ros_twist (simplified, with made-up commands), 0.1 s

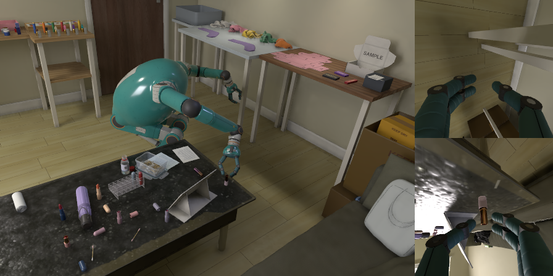R 551 -555 473, -8 -76 -64, 99 -14 4, 27, tips 0 -23 146, 12 22 147, -12 21 146. L 560 414 461, 46 19 -87, 67 56 48, 27, tips 0 23 145, 12 -21 146, -12 -21 146. Base. Camera 549 -1840 1438, -8 85 -51, 99 13 6

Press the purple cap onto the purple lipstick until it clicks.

right_twist: {linear: {x: 0.002, y: 0.021, z: 0.035}, angular: {x: 0.00, y: 0.00, z: 0.00}}
right_gripper: {position: 0.027}
right_thumb: {thumb_x: 0.000, thumb_y: 0.000, thumb_z: 0.000}
right_index: {index_x: 0.000, index_y: 0.000, index_z: 0.000}
right_middle: {middle_x: 0.000, middle_y: 0.000, middle_z: 0.000}
left_twist: {linear: {x: 0.000, y: 0.000, z: 0.000}, angular: {x: 0.00, y: 0.00, z: 0.00}}
left_gripper: {position: 0.028}
left_thumb: {thumb_x: 0.000, thumb_y: 0.000, thumb_z: 0.000}
left_index: {index_x: 0.000, index_y: 0.000, index_z: 0.000}
left_middle: {middle_x: 0.000, middle_y: 0.000, middle_z: 0.000}
cmd_vel: {linear: {x: 0.000, y: 0.000}, angular: {z: 0.00}}
